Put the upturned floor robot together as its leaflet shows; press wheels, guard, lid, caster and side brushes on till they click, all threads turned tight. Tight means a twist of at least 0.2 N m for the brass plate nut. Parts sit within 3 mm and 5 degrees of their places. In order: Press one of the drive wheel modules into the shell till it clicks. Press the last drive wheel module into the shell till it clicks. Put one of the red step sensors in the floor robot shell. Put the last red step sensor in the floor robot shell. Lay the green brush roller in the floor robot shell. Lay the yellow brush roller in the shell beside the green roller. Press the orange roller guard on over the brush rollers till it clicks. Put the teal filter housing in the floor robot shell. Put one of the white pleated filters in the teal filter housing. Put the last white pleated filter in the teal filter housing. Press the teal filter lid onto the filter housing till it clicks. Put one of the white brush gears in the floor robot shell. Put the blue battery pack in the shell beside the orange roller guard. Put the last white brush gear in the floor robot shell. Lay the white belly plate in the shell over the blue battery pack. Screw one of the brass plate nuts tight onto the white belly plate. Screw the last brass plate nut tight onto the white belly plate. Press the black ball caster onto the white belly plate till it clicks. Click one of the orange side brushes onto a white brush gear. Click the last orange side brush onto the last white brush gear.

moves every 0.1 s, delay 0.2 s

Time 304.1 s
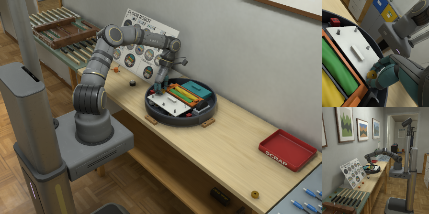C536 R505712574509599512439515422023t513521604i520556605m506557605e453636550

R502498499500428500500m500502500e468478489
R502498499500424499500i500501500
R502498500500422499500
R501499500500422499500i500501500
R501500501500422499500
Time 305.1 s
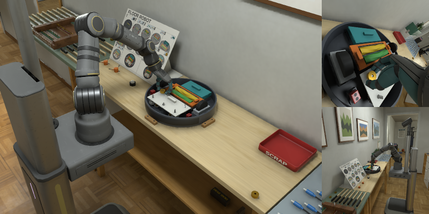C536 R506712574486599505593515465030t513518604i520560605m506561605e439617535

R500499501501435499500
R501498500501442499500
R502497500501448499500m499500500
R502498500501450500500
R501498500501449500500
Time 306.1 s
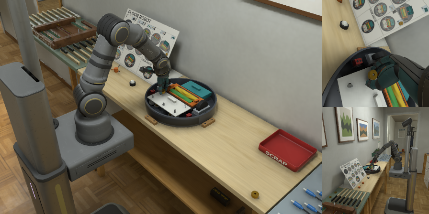C536 R505712574497599484527517595029t513518604i520560605m505560605e465611509

R500498499501423502500
R500499499501423502500
R501500498500423501500
R500500498500422501500
R500500498499422501500
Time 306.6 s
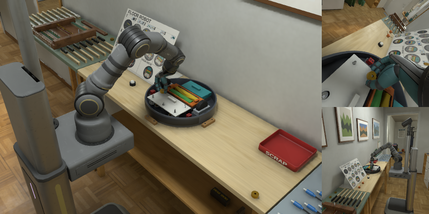C536 R505711574511599489434516573029t513518604i520560605m505560605e482621507

R500500498499422501500
R501501498499423500500
R501501498499423500500
R501501498499431500500
R500501499499443500500
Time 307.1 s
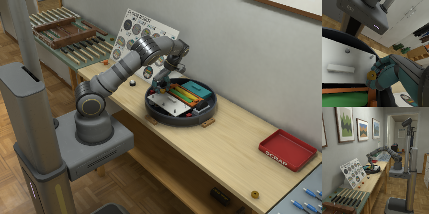C536 R505712574515599504404515478029t513518604i520560605m505560605e490633516

R500500499499461500500
R500500499500478500500
hold
hold
hold
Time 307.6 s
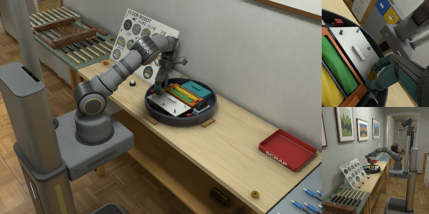C536 R505712574508599512442515420029t513518604i520560605m505560605e489635522

hold
Rt500503500i500497500m500497500
R500500500500502500500t500505500i500495500m500495500
R500500500500506500500i500495500
R500500500500512500500t500502500i500495500m500495500
R500500500500524500500t500499500i500495500m500495500
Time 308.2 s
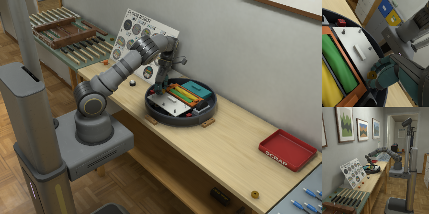C536 R505712574508599512444515419024t513521605i520557605m505557605e488635522

R500500500500536500500t500501500i500499500m500499500
R500500501500552500500t500507498i499498499m500497498
R500500501500564500500t501514497i499495498m500495497
R500499502500572500500t501517495i498492497m500492496
R501499501500576501500t501511497i499494498m500494498
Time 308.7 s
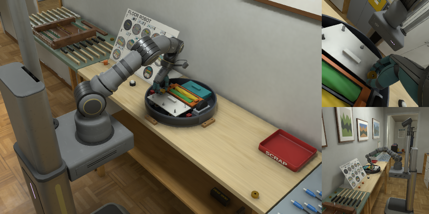C536 R505712574513599508415515449020t513522604i520554605m505555605e489635521

R501499501500577501500t501512497
R501499501501578501500t501513496i499493498m500493497
R502499501501578500500t502515496m500492497
R502499501501578500500
R502499500500578500500
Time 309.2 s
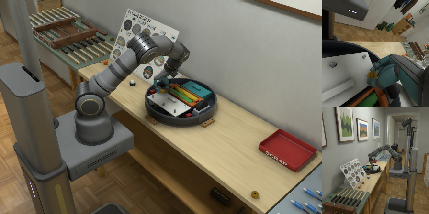C536 R505712574514599493412515546019t513523604i520554605m505555605e488627510

R502499500500578500500
R502499499500578500500
R502499499501577500500
R502499498501569500500
R502499498501560500500
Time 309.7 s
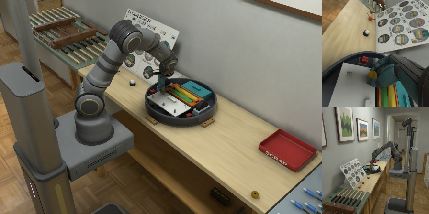C536 R505712574501599484497516599018t513524604i521554605m505555605e474615506

R501499499501552499500
R501499499500549499500
R500499499500548499500
R501499499500548500500
R501499499500553499500e465507531
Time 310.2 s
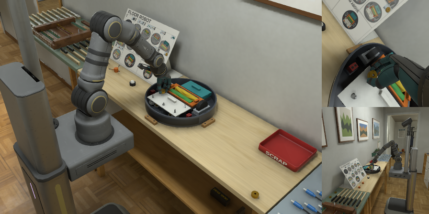C536 R505713574489599489568515571018t513524604i521554605m505555605e457609515

R501499498499561499500
R501499498498569499500
R501499498498575498500
R500499498498577498500
R500499498498578499500
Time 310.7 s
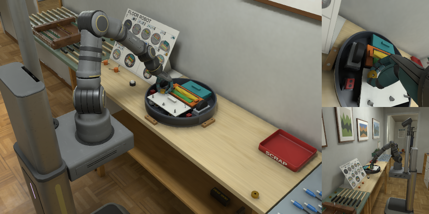C536 R505712574483599501599517502018t513524604i521554605m505555605e444612526

R499499498499578499500
R499499499499578500500
R498500499499578500500
R498500499500578501500
R498500499500577501500e525532521
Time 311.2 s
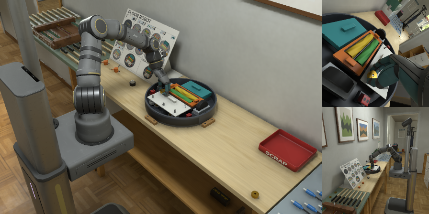C536 R505712574493599513550515415018t513524604i521554605m505555605e440624542

R499500500500577501500
R499499500500570501500
R499499500500558501500
R500499500500541501500
R500499500t501510497i498494498m500495498
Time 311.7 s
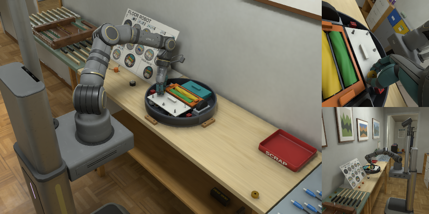C536 R505712574508599513453515413018t513524604i521554605m505555605e450635550

hold
hold
R500499500500501500500
hold
hold
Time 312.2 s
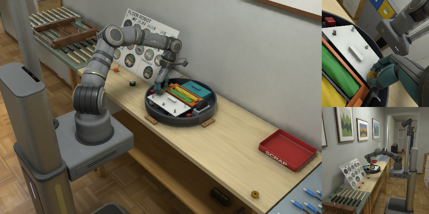C536 R505712574510599510431515429019t513523604i520554605m505555605e454637550

Rt501511497
Rt500506498i500497499m500497499
R500499500500499500500t499500500i500499500m500499500
R500499500500496500500t500499500i500501500m500501500
R500499499500492500500t500498500i499502500m500502500
R501499499500483500500t500498500i499502500m500502500
R501499499500471500500t500497500i500503500m500503500
R501499499500456500500
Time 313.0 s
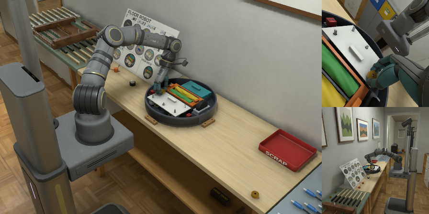C536 R505712574510599511433515427023t513521604i520556605m505557605e454637550

R502498499500442500500i500502500
R502498499500431500500
R502498499500425500500i500501500
R501499500500423500500
R501499500499422499500
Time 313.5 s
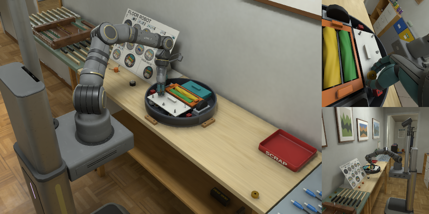C536 R505712574502599515485515402028t513519604i520559605m505560605e447633549

R501499501499422499500
R501499501500421499500
R501500501500421500500
R500500501500422500500
R500500501500424500500
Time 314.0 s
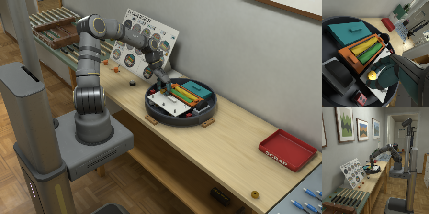C536 R506712574488599509577515438029t513519604i520560605m505560605e439621539

R499500501500427500500
R500499501501431500500
R500499500501439499500
R501498500501445499500m500501500
R502498500501450499500i500501500
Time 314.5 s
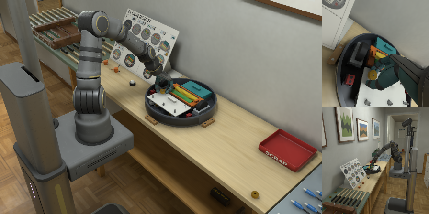C536 R505712574485599494593516533028t513519604i520560605m505560605e446611524

R501498500501450500500
R501498501501448500500
R500498501501444501500
R500498502501437501500
R500498501501431502500
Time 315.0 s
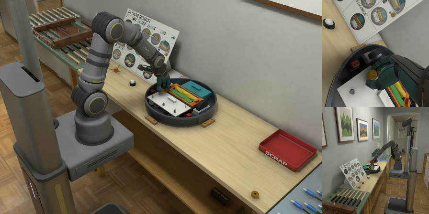C536 R505712574494599485548516586029t513519604i520560605m505560605e461610512

R500498501502426502500
R500498500501423502500
R500499499501422502500
R500500498500422501500
R500500498500422501500
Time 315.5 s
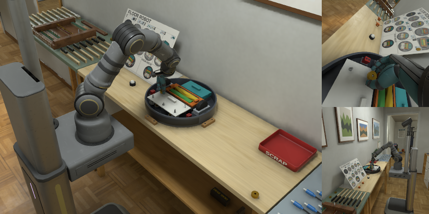C536 R505712574507599486460516590029t513519604i520560605m505560605e478618505

R501500498500422501500
R501501498499422500500
R501501498499423500500
R500501498499423500500
R500501498499426500500
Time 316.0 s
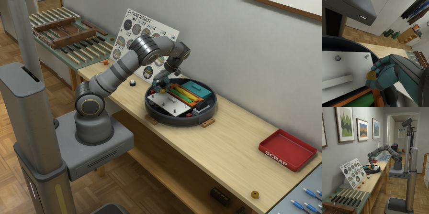C536 R505712574515599499402515509029t513519604i520560605m505560605e489631513

R500501499499436500500
R501501499499451500500
R500500499499470500500
R500500499
R500500500
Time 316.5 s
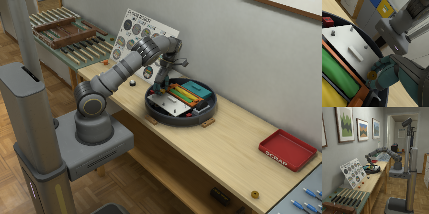C536 R505712574510599512434515427029t513519604i520560605m505560605e489636522

hold
hold
Rt500501500m500499500
Rt500505500i500496500m500495500
R500500500500501500500
R500500500500506500500t500505500i500496500m500495500
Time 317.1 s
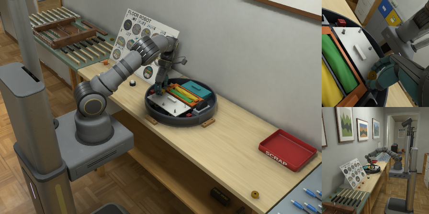C536 R505712574508599512444515418029t513519604i520560605m505560605e489636523

R500500500500512500500t500499500i500495500m500495500
R500500499500524500500m500499500
R500500500500536500500i500497500
R500500501500551500500t500508498i499499499m500497498
R500500501500564500500t501514497i499496499m500493498
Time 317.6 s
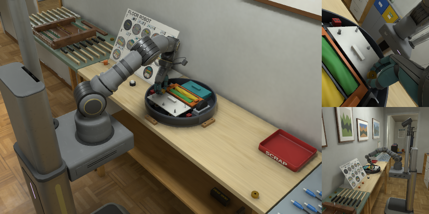C536 R505712574510599511436514425022t513521605i520555605m505555606e489636522

R500499501500572500500t501514497m500493498
R501499501501576500500t502514496i499494498m500494498
R501499501501578500500t503515496i499493498m499493497
R501499501501578500500t503516496
R501499500501579501500
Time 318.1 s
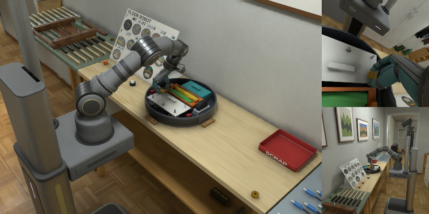C536 R505712574515599500401515495019t511523604i520554605m506554605e490632515

R501499500501579501500
R501499499501579501500
R502499499500578500500
R502500499500578500500
R501500499500577500500
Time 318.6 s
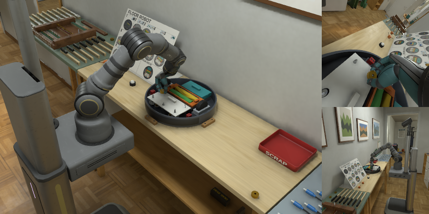C536 R505712575508599487448515584018t511523605i520554605m505553605e481620506

R501500498501569499500
R501500498501559499500
R501500498501551499500t505515495
R500500499501548500500
R500500499500547500500
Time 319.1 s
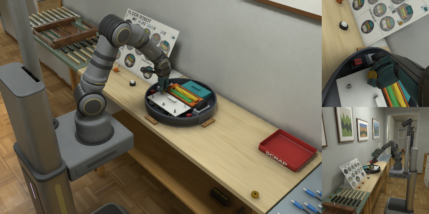C536 R505713574494599486540516590018t511524604i520554605m505554605e464610510

R500500499500547500500
R500500499499550499500
R500500499499559499500
R500499499499568499500
R500499499499574498500
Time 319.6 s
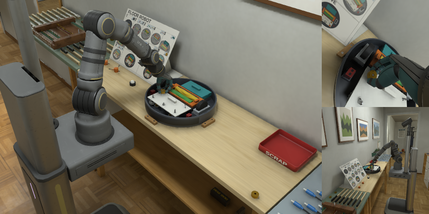C536 R505713574485599493587516548018t512524604i520555605m504554605e449610521

R500499499499577498500
R500499499498578499500i498492498
R499499499499578500500
R499499499499578500500
R499499499499578500500
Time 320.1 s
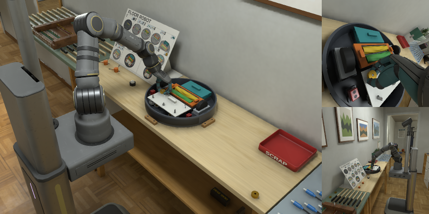C536 R505712574487599508588515456018t513524604i520555605m504553605e438619537

R499499499499578501500
R499499500500578501500
R499500500500578501500
R499499500500573501500
R499499500500561501500
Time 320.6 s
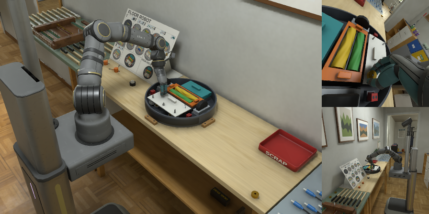C536 R505712574500599515505515401018t513524604i520555605m504553605e444632549

R500499500500545501500
R500499499500527501500
Rt502514496m501495498
Rt502512497i499493498m501496499
R501499499t502513497
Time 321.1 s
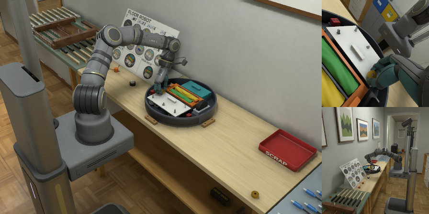C536 R505712574511599511434515426018t513523604i520555605m504553605e453637551

Rt502511497i499494498
hold
Rt501507498i499497499m500498499
Rt500501500i500499500m500499500
R501499499500497500500t500499500i500501500m500501500
R501499499500493500500t500498500i500501500m500501500
R501499499500485500500t500498500i500502500m500502500
R501499499500473500500t500498500i500503500m500503500
